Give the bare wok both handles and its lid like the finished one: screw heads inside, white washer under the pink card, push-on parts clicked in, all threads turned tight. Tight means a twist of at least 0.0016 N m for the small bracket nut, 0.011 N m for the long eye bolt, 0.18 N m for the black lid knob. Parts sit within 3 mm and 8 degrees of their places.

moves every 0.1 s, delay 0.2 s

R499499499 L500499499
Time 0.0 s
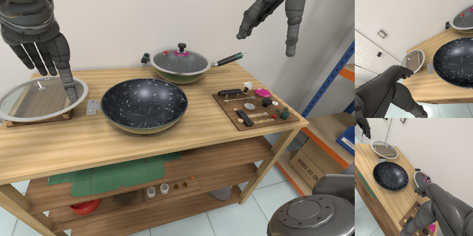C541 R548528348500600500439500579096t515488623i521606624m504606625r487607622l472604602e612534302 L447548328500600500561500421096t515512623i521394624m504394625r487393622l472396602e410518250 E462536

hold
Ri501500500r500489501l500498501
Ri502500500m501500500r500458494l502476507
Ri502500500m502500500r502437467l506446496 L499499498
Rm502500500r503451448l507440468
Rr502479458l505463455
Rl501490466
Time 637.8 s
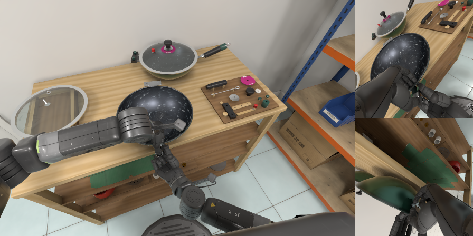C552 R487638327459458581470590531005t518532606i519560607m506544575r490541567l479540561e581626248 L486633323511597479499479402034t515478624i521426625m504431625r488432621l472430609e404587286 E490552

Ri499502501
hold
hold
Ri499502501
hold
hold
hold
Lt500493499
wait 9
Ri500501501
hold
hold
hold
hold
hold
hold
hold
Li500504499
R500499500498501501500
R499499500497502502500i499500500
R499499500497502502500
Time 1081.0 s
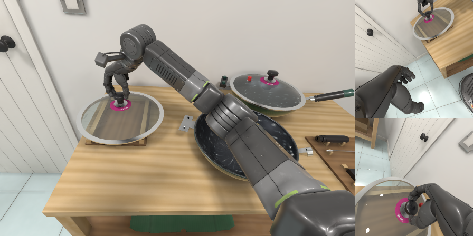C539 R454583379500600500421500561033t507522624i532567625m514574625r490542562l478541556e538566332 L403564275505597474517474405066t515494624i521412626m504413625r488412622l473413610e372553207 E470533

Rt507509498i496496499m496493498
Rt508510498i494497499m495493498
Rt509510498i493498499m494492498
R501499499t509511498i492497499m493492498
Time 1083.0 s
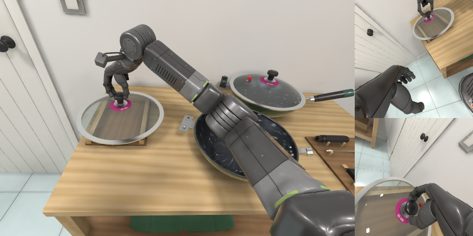C539 R454583378500600500421500561033t507522624i531566625m514574625r490542562l478541556e538566332 L403563275505597474517474405066t515494624i521412626m504413625r488412622l473413610e372553207 E470533

Rt508510499i495497500m495493499
Rt509510498i493498499m494493499
Rt509511498i493498499m494492499
Rt509512497i492497498m494492498
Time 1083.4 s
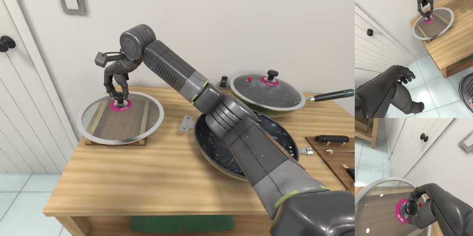C539 R454583379500600500421500561035t511521624i528568626m511573626r490542562l478541556e538566332 L403563275505597474517474405066t515494624i521412626m504413625r488412622l473413610e372553207 E470533

Rt508512498i493496499m495491498
Rt506512498i494495499m496491498
Rt504512498i496495499m498492498
Rt503499500i498502500m497500500
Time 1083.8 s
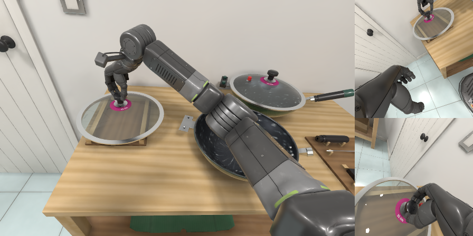C539 R454583379500600500421500561034t521522624i518573626m501570625r490542562l478541556e538566332 L403563275505597474517474405066t515494624i521412626m504413625r488412622l473413610e372552207 E470533

Rt503496500i500504500m496503500
Rt501496500i502504500m499504500
Rt495496500i507501500m505505500
Rt488497500i512497500m511506500
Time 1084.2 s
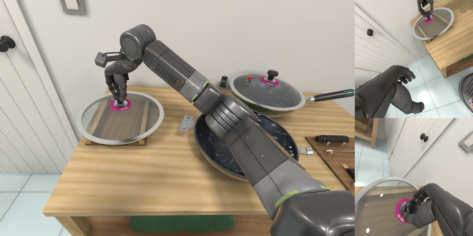C539 R454583378500600500421500561038t525520624i517576626m497571625r490542562l478541556e538566332 L403563275505597474517474405066t515494624i521412626m504413625r488412622l473413610e372553207 E470533

Rt484498500i514493500m514505500
Rt488501500i509493500m511502500
Rt494505499i503493499m506497499
Rt500511499i497493499m501493499
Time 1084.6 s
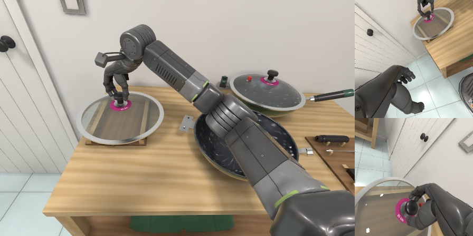C539 R454583378500600500421500561043t510517624i532572626m510578625r490542562l478541556e538566332 L403563275505597474517474405066t515494624i521412626m504413625r488412622l473413610e372553207 E470533

Rt502513499i496492499m499491499
Rt505510499i496495499
Rt506510499i496496499m498493499
Rt507510498i495497499m496493498
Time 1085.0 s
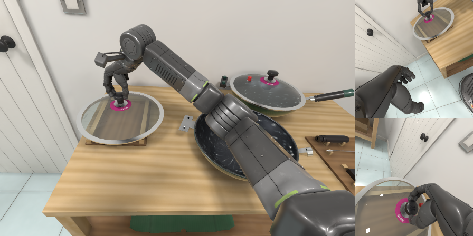C539 R454583378500600500421500561033t507522624i531566625m514574625r490542562l478541556e538566332 L403563275505597474517474405066t515494624i521412626m504413625r488412622l473413610e372553207 E470533

Rt508510498i494497499m495493498
Rt508510498i493497499m494492499
Rt508511498i493497499m493492499
Rt508512498i493496499m494491499
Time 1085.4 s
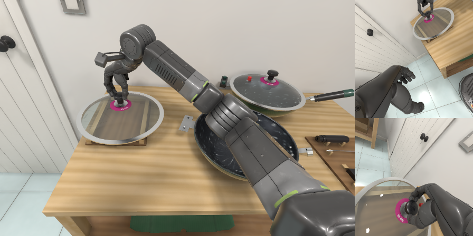C539 R454583378500600500421500561035t513521624i527569626m510573625r490542562l478541556e538566332 L403564275505597474517474405066t515494624i521412626m504413625r488412622l473413610e372553207 E470533

Rt507512498i494496499m495491498
Rt505513498i495495499
Rt503501500i497501500m497499500
Rt503497500i499504500m497502500
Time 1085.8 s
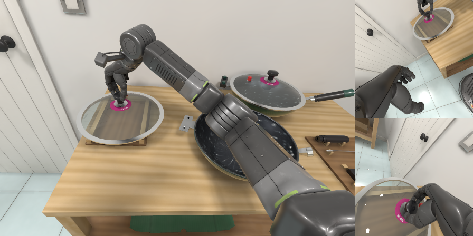C539 R454583379500600500421500561034t521522625i519573626m501570626r490542562l478541556e538566332 L403564275505597474517474405066t515494624i521412626m504413625r488412622l473413610e372553207 E470533

Rt502496500i501504500m497503500
Rt498496499i505502499m502504499
Rt490496500i510498500m509506500
Rt485498500i513495500m514505500
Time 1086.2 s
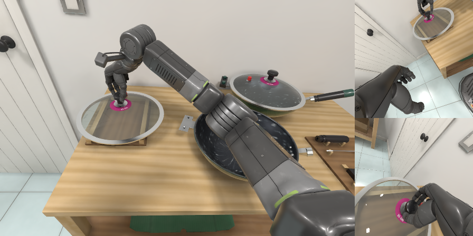C539 R454583378500600500421500561040t525519625i517577626m497572626r490542562l478541556e538566332 L403563275505597474517474405066t515494624i521412626m504413625r488412622l473413610e372553207 E470533

Rt485500500i512493500m513503500
Rt492504500i506493500m508499500
Rt498509499i500493499m503495499
Rt502513499i496492499m500492499
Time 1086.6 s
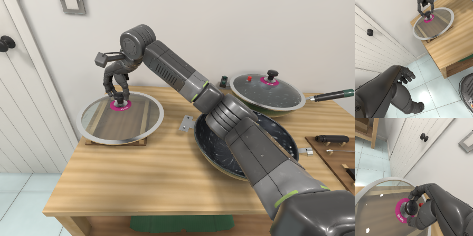C539 R454583378500600500421500561042t508517624i533571626m512577625r490542562l478541556e538566332 L403563275505597474517474405066t515494624i521412626m504413625r488412622l473413610e372553207 E470533

Rt505511499i496494499m498492499
Ri496495499
Rt506510498i496496499m497493498
Rt507510498i495497499m496493498
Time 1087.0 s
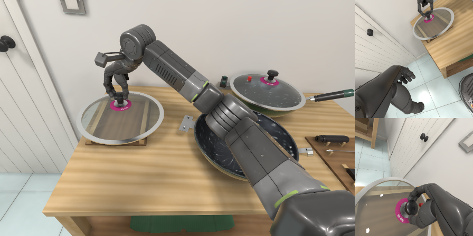C539 R454583378500600500421500561034t508522624i531567625m514574626r490542562l478541556e538566332 L403563275505597474517474405066t515494624i521412626m504413625r488412622l473413610e372553207 E470533

Rt508510498i494498499m494493498
Rt509511498i493498499m494492499
Rt508511498i493497499m494492499
Rt507512498i493496499m495491499
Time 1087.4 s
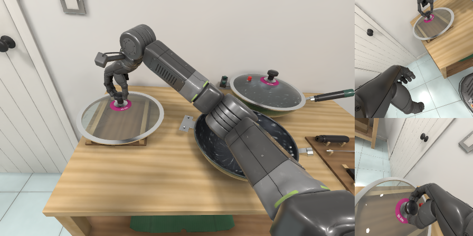C539 R454583378500600500421500561035t513521624i527570626m509573625r490542562l478541556e538566332 L403563275505597474517474405066t515494624i521412626m504413625r488412622l473413610e372552207 E470533

Rt506512498m496491498
Rt504501500i497500500m497498500
Rt503498500i499502500m497501500
Rt502496500i500504500m497503500
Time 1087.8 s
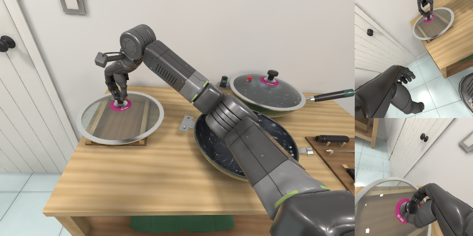C539 R454583379500600500421500561035t521522625i519573626m501570626r490542562l478541556e538566332 L403563275505597474517474405066t515494624i521412626m504413625r488412622l473413610e372553207 E470533

Rt499496499i503503499m500503499
Rt493496499i507500499m506505499
Rt488498500i511496500m511505500
Rt486500500i512494500m513503500
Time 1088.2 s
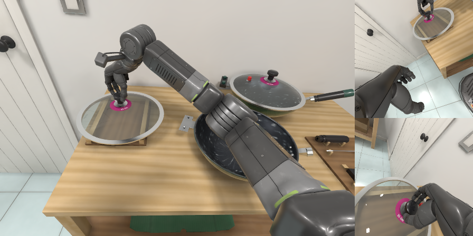C539 R454583378500600500421500561042t522518624i520576625m499573625r490542562l478541556e538566332 L403563275505597474517474405066t515494624i521412626m504413625r488412622l473413610e372553207 E470533

Rt491503500i508494500m509500500
Rt496507500i501493500m505496500
Rt501511499i497492499m500493499
Rt503513499i495492499m499492499
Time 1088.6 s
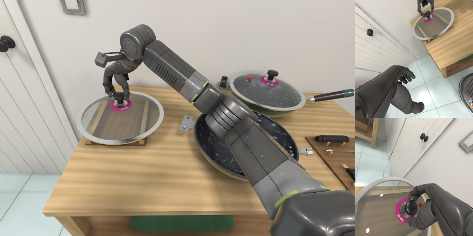C539 R454583378500600500421500561040t507518624i533570625m513577625r490542562l478541556e538566332 L403563275505597474517474405066t515494624i521412626m504413625r488412622l473413610e372553207 E470533

Rt505510499i496495499m498493499
hold
hold
Rt505510498i497496499
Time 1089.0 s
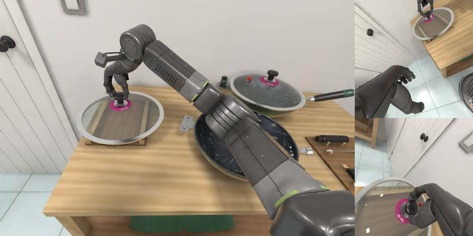C539 R454583378500600500421500561034t508522624i530567625m514573626r490542562l478541556e538566332 L403563275505597474517474405066t515494624i521412626m504413625r488412622l473413610e372553207 E470533

Rt505510498m498494498
Rt505510498i497496499m497494498
Rt505510498i497496499
hold
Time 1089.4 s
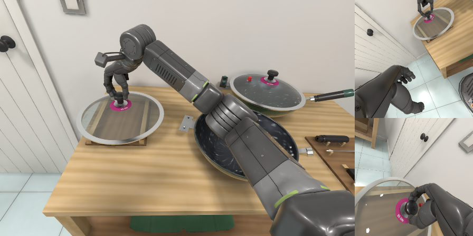C539 R454583378500600500421500561034t509521624i529568626m513573625r490542562l478541556e538566332 L403563275505597474517474405066t515494624i521412626m504413625r488412622l473413610e372553207 E470533

hold
Rt501508499i499496499m499496499
Rt500501500i501500500m499500500
Rt500496500i502503500m499504500
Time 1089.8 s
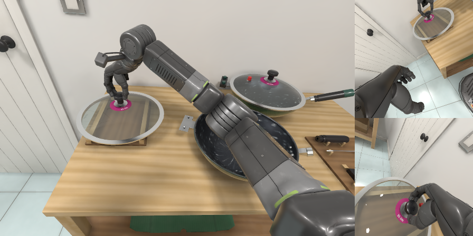C539 R454583378500600500421500561035t510521624i529569626m511573625r490542562l478541556e538566332 L403563275505597474517474405066t515494624i521412626m504413625r488412622l473413610e372552207 E470533

Rt500496500i502504500
Rt502496500i500503500m498502500
Rt504498500i497503500m497500500
Rt505499500i496502500m496500500
Rt499500500i501500500m501500500
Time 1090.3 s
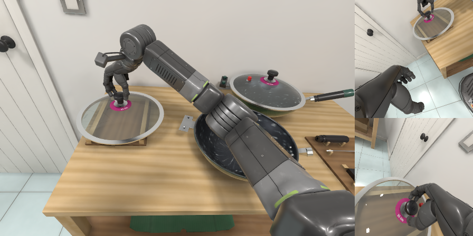C539 R454583378500600500421500561043t511517624i530573626m509577625r490542562l478541556e538566332 L403563275505597474517474405066t515494624i521412626m504413625r488412622l473413610e372553207 E470533

Rt499500500i499502500m501500500r500499501
Rt501500500i496504500m499501500r500498504l501498503
Ri496503500m498501500
Rt502505500i497493500m499495500l501499503
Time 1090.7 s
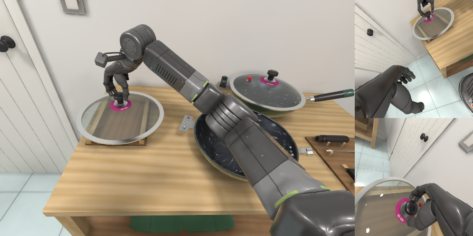C539 R454583379500600500421500561045t513516624i528575626m508577625r490541562l478541556e538566332 L403563275505597474517474405066t515494624i521412626m504413625r488412622l473413610e372553207 E470533

Ri499494500
Rt500505500i499494500m500495500l500500501
Rt500504500i500499499m500500499
Rt500503500i500496499m500498499
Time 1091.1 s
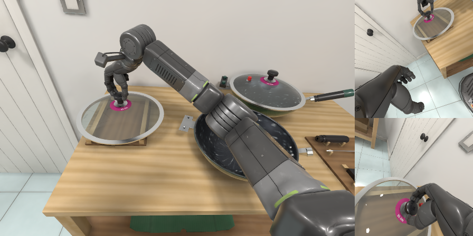C539 R454583379500600500421500561038t515520624i524572626m506573626r490540566l479539560e538566332 L403564275505597474517474405066t515494624i521412626m504413625r488412622l473413610e372553207 E470533

Rt500507499i499494499m500496499r500500497l500500498
Rt500507499i499494499m500495499l501500497
Rt500508499i499494499m500495499r500500497
Rr500500497l501501497
hold
Rr500500497l500501498
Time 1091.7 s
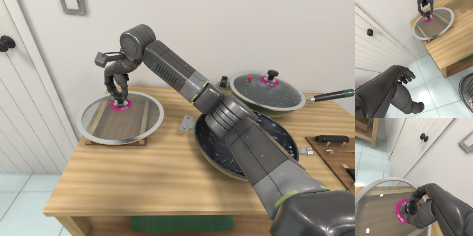C539 R454583378500600500421500561036t515521624i524571626m506573625r490540563l479539557e538566332 L403564275505597474517474405066t515494624i521412626m504413625r488412622l473413610e372552207 E470533

Rr500501497l500500498
hold
Rr500501497l500501498
hold
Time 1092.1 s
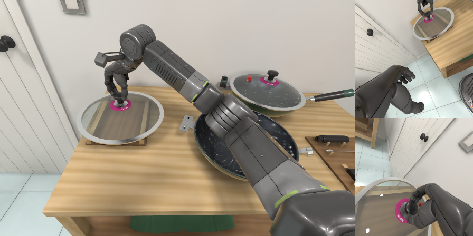C539 R454583378500600500421500561036t515521625i524571626m507573625r490540559l479540554e538566332 L403563275505597474517474405066t515494624i521412626m504413625r488412622l473413610e372553207 E470533

hold
Rr500501499l500501499
hold
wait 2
Rt500506499i500497499m500498499r500500501l500500501
